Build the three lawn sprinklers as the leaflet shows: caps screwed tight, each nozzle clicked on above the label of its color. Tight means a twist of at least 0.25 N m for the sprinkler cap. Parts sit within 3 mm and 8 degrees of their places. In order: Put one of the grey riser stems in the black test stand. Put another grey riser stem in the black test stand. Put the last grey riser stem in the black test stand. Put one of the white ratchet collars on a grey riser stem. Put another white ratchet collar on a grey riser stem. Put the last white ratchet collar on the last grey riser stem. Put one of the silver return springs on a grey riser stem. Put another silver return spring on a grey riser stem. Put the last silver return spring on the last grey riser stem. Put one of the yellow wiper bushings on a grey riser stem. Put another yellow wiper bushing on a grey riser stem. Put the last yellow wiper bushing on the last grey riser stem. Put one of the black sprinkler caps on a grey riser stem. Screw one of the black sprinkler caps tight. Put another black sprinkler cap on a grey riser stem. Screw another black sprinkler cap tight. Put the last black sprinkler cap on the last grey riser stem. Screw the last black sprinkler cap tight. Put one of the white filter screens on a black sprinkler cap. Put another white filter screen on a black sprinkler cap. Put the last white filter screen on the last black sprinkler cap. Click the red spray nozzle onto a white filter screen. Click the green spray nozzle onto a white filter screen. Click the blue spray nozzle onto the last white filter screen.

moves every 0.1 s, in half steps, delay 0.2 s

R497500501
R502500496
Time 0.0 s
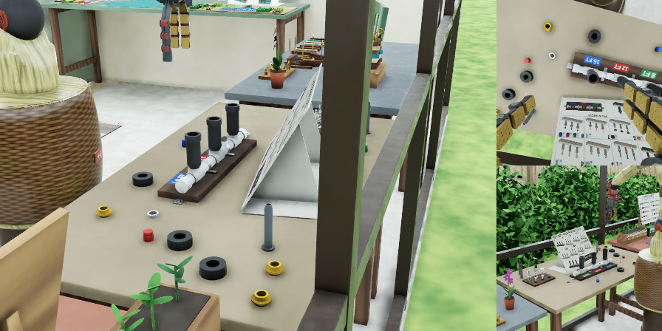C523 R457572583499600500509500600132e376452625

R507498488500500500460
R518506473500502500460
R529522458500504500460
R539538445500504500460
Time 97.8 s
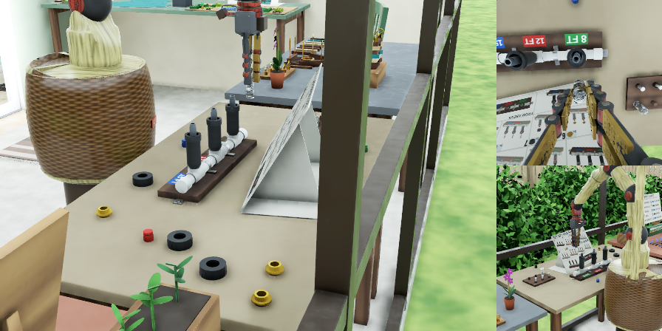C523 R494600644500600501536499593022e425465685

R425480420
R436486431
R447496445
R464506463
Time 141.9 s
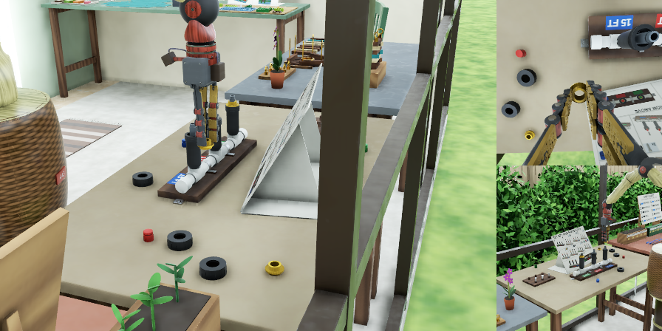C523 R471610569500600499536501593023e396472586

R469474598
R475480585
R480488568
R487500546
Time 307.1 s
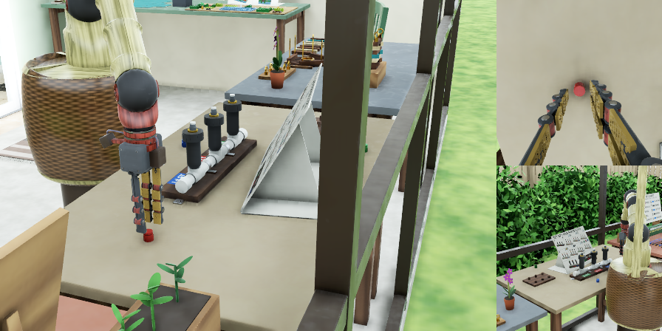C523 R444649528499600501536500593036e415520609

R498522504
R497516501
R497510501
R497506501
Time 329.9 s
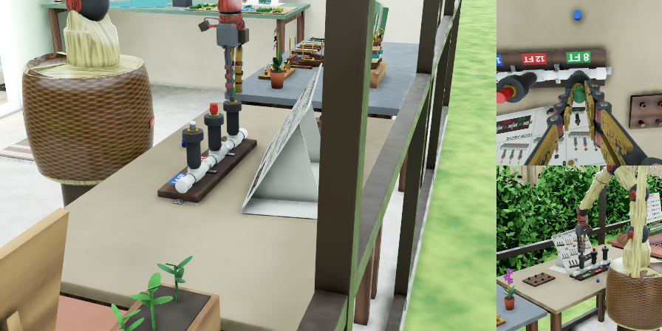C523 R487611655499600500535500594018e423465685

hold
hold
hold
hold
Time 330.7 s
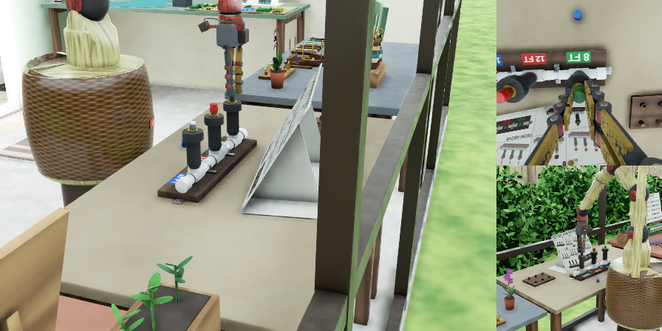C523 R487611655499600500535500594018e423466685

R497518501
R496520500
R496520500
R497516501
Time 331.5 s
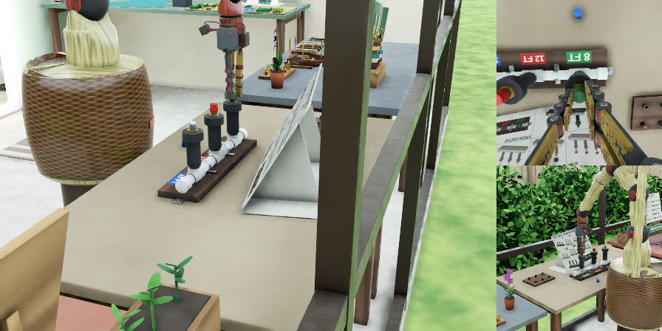C523 R488613655499600500535501594018e425467684

R495504502
R496500500
R496496500
R497496501
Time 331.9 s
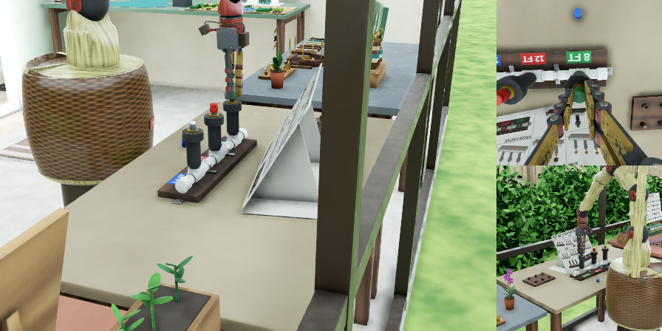C523 R487613655499600500535500594018e424466685

hold
hold
R497498501500500500515
hold
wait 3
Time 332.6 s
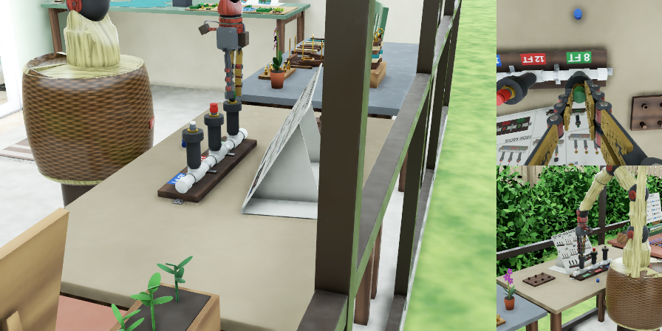C523 R487613655499600500535500594018e424466685

hold
hold
hold
R498492499
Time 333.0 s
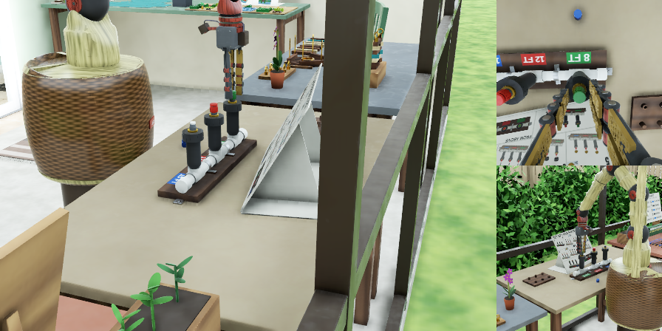C523 R487612655499600500535500594034e424466685

R497478501
R491464505
R478454510
R456472516500500500503
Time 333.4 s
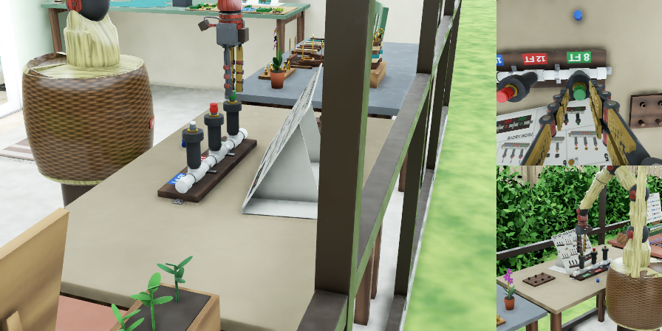C523 R487608655499600500535500594034e421464686

R430512527
R417550532
R419566531
R425576529
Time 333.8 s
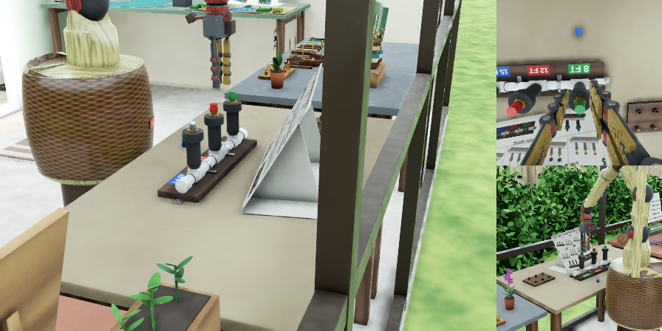C523 R474608660500600500535500594034e412461690

R430580527
R435584524
R440588522
R451586518
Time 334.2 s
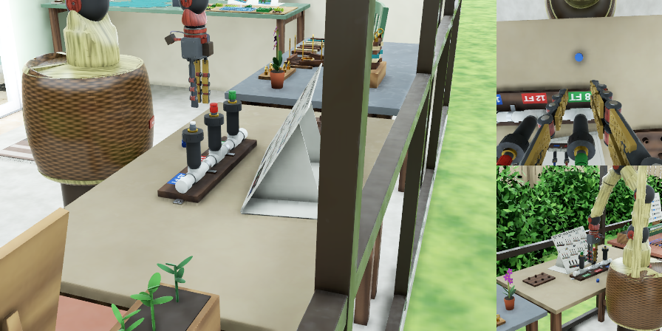C523 R459625666499600500535500594037e415465688

R464574513
R479558508
R490542504500502500500
R493524501
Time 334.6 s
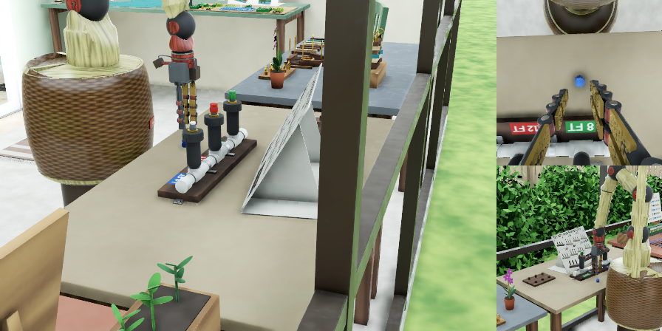C523 R452641669499600500535500594037e423473684

R496510500
hold
hold
hold
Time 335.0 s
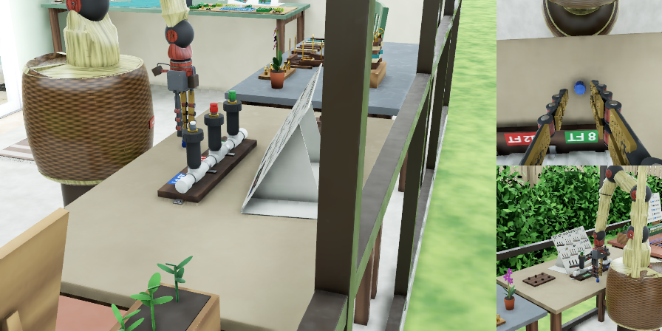C523 R451644669499600500536500593037e425476682

hold
hold
R500502500
hold
R500502500
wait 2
R497510501
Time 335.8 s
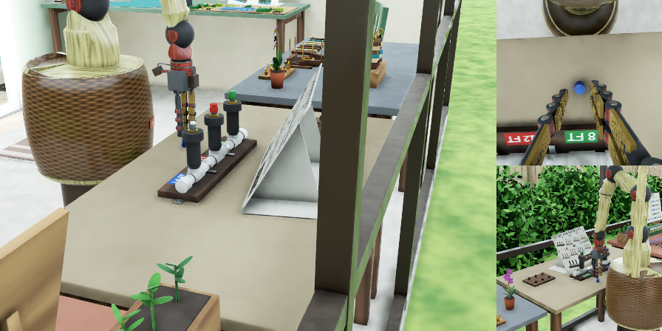C523 R451645669499600500536500593037e425476682

R497520501
R497526501500498500500
R498526499
R497526501
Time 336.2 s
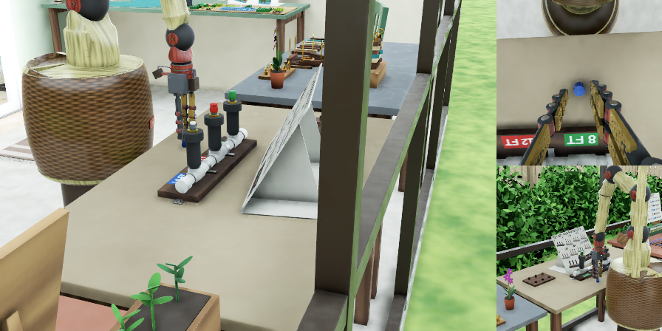C523 R451648669499600500536500593037e428478681

R498524499
R498518499
R497512501
hold
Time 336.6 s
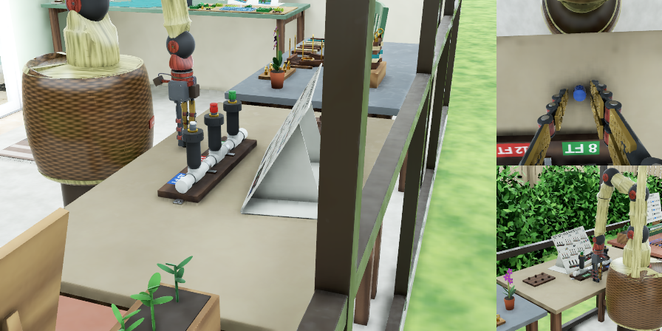C523 R451653669499600500535500594037e431482679

hold
hold
R498502499500500500474
hold
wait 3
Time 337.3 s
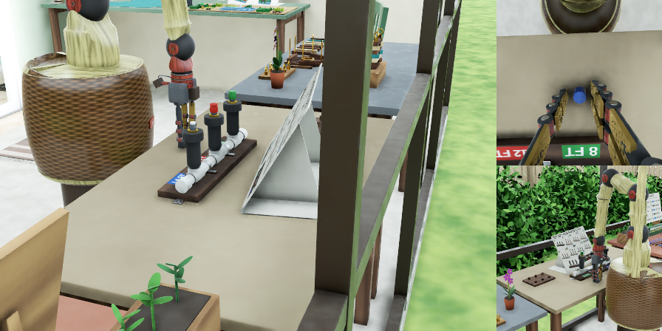C523 R451653669499600500535500594037e432483679

hold
hold
hold
hold
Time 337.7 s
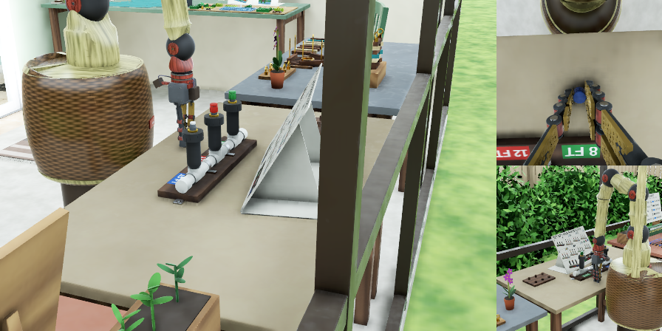C523 R451653669499600500535500594019e432483679

hold
hold
hold
hold
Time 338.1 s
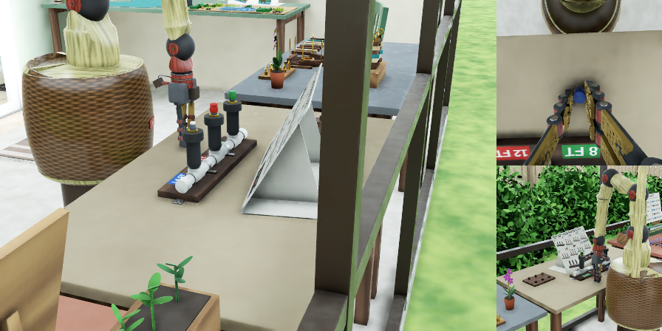C523 R451653669499600500535500594018e432483679

hold
R499486497
R499470491
R497458472
R494450454
R494442432
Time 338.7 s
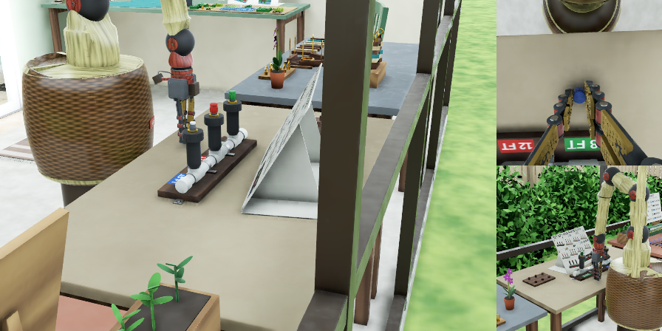C523 R451648667499600500535500594018e427478679

R494438417
R495436409
R496438407
R501440407
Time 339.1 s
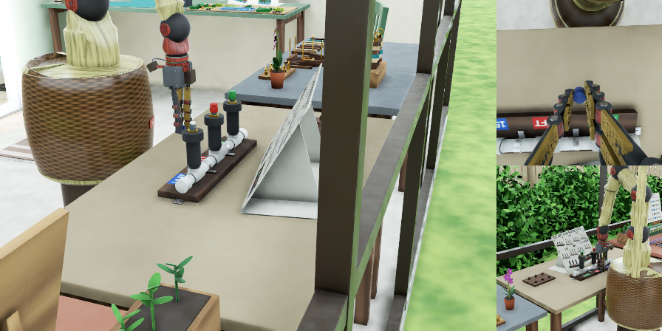C523 R450633648500600501535499594018e417470676

R505442407
R512442405
R517442405
R522444407
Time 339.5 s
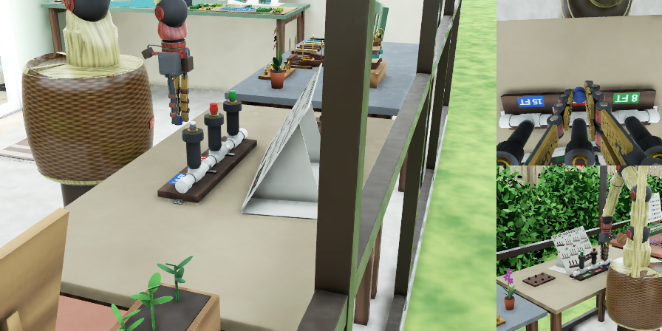C523 R452620628499600501535499594018e411466673

R527446407
R530448409
R531450411498502499500
R530460424
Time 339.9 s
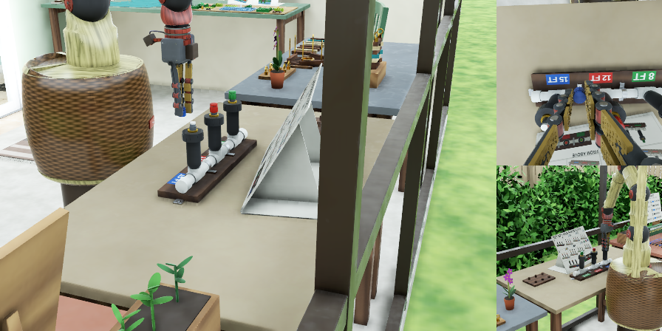C523 R458608607499600501535499594018e412466666

R526470439
R518482458
R512490472
R505498489
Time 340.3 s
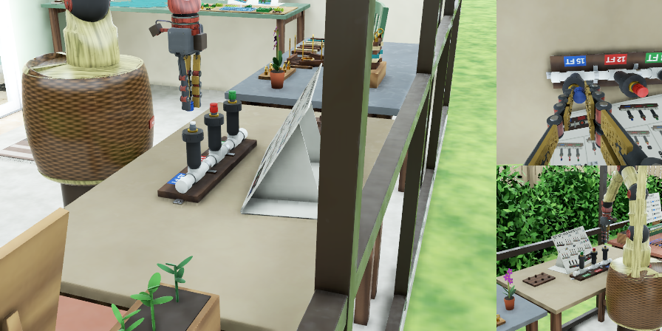C523 R463602595499600501536499593018e414468661

R501500498
hold
hold
hold
hold
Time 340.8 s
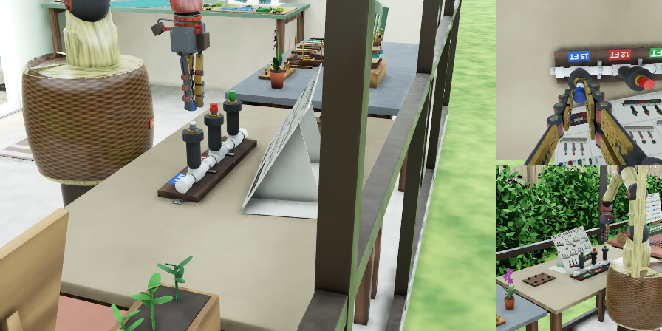C523 R464602594499600501536500593018e415469660

R498500504
hold
hold
R497500503
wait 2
R499510502
R499522502
R498528504
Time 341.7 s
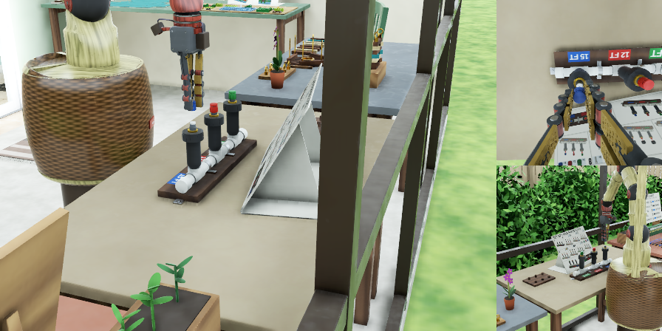C523 R464603594499600501536500593018e415469660

R498526504
R498520504
R499516502
R497510501
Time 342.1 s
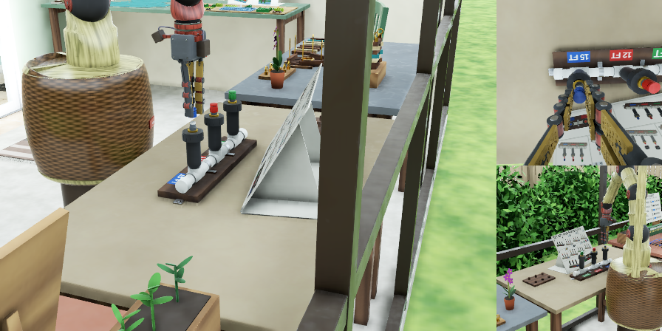C523 R464608594499600501536500593018e417471658

R497506501
R499504502
hold
R499502502
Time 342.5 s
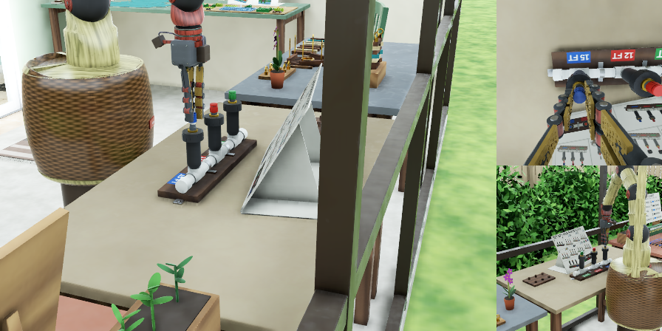C523 R464610594499600501536500593018e417472657

R497502501
R497504503
R497506503
hold
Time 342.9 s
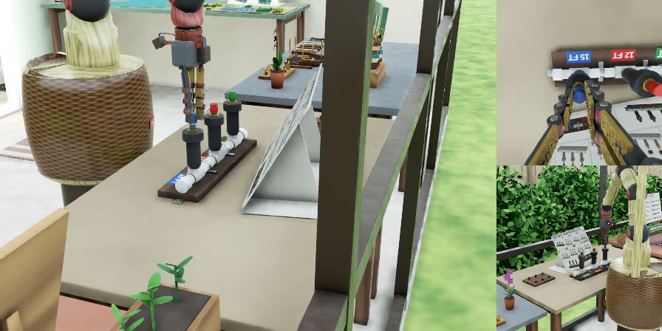C523 R464610594499600501536500593018e417472657

hold
hold
R499504502
R498508504
R497512503
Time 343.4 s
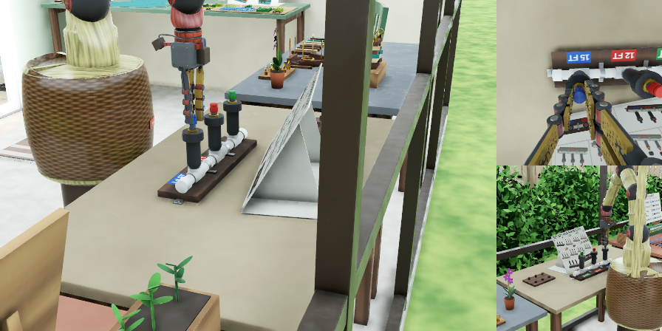C523 R464611594499600501536500593018e417472656

R497514503
R497518503
R498520504
R498520504
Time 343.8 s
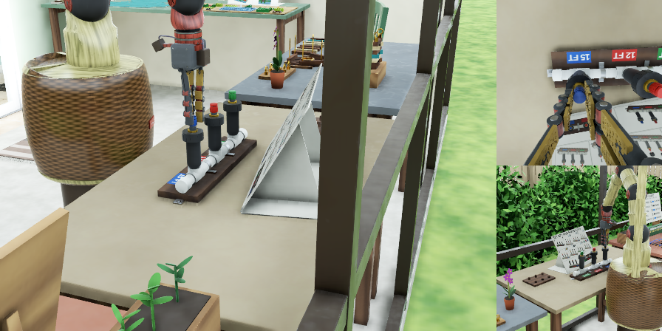C523 R464612594499600500536500593018e418473656

R497520503
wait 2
R497508503500498500500
R497502503
R497498503
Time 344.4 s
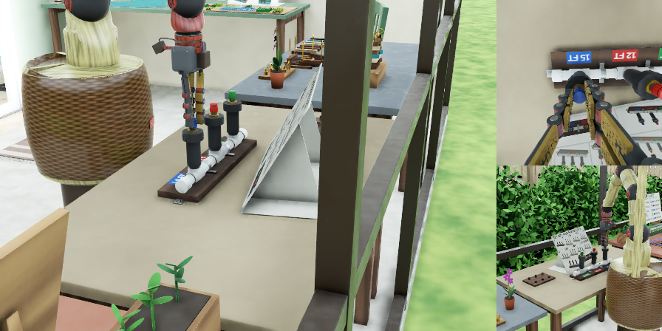C523 R464613594499600500536500593018e418473655

R497496503
hold
R499498502
hold
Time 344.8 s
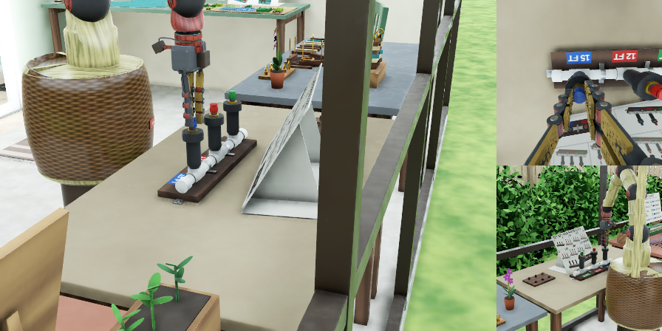C523 R464612594499600501535500594018e418473656

hold
R499498502500500500515
hold
hold
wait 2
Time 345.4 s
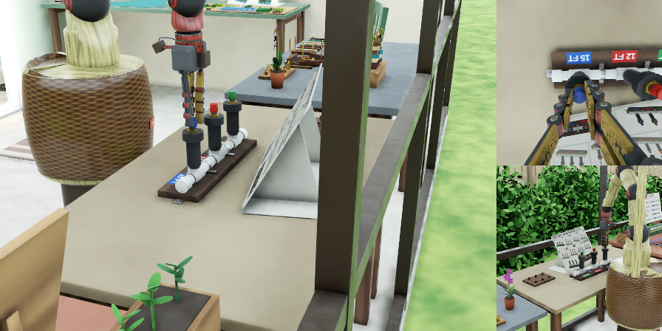C523 R464612594499600501535500594018e418473656

hold
hold
hold
R497494503
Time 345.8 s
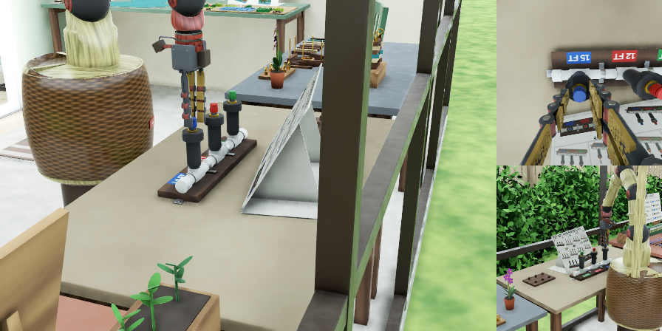C523 R464612594499600501535500594034e418473656

R497482503
R498468504500500500540
R498456504500500500540
R495442502500500500540
R487432505500500500540
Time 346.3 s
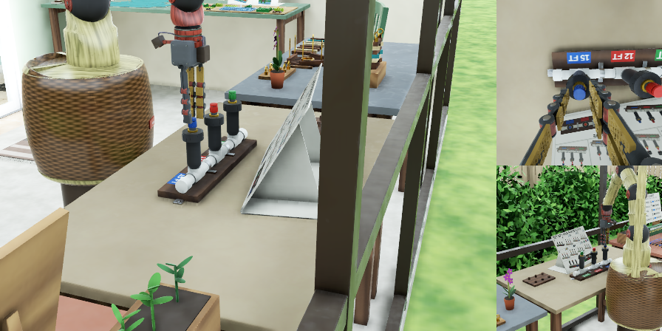C523 R464607594499600501535500594034e416470658

R478432510500500500540
R473438512500500500540
R471450512500500500540
R471464512500500500540
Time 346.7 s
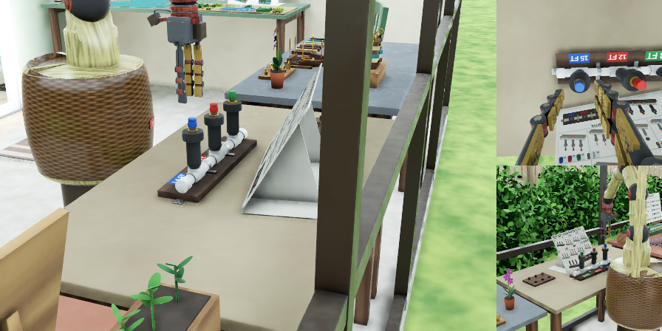C523 R460591596499600500535500594064e409463665

R476476511502500501540
R483486508502500501540
R490496504500502500540
R495498502499502502533
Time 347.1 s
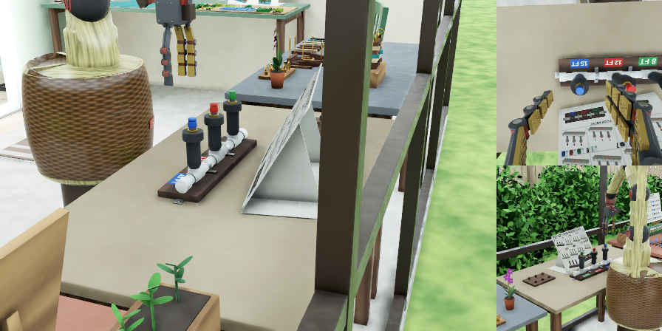C523 R455586598500600501535499594099e405460670

hold
R499500502
hold
hold
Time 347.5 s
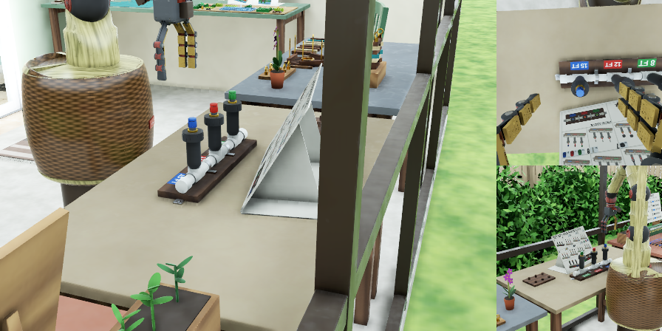C523 R455585598499600501536500593132e405460670

hold
hold
hold
hold
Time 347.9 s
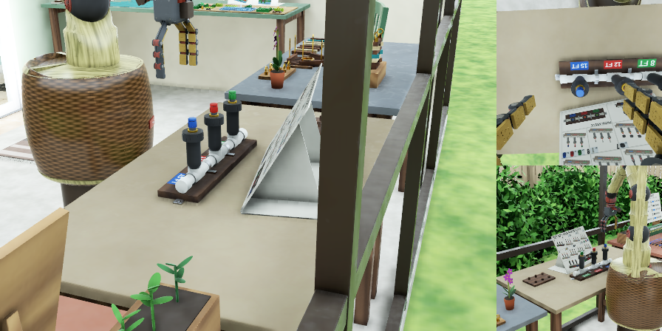C523 R455585598499600501536500593132e405460670

hold
hold
hold
hold
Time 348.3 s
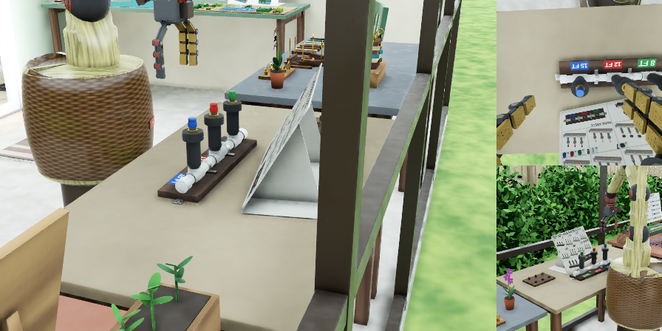C523 R455585598499600501536500593132e405460670

done
